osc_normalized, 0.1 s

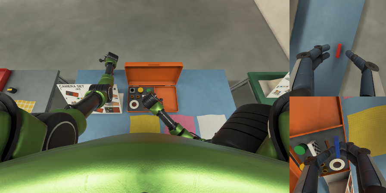R 348 -42 123, -8 -2 -100, -99 11 8, 7, tips 0 -13 145, 12 11 146, -12 11 146. L 694 334 97, -7 37 -93, 98 18 0, 39, tips 0 29 145, 12 -28 147, -12 -28 147. Base. Head 0 69. Camera 91 1 953, 36 0 -93, 0 -100 0

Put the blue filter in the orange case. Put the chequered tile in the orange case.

[-0.004, 0.025, -0.042, 0.000, 0.005, 0.032, 1.00, 0.000, 0.000, 0.000, 0.000, 0.000, 0.000, 0.000, 0.000, 0.000, 0.000, 0.000, 0.000, 0.000, 0.000, 0.000, 0.38, 0.000, 0.000, 0.000, 0.000, 0.000, 0.000, 0.000, 0.000, 0.000, 0.000, 0.000, 0.000, 0.000, 0.000]
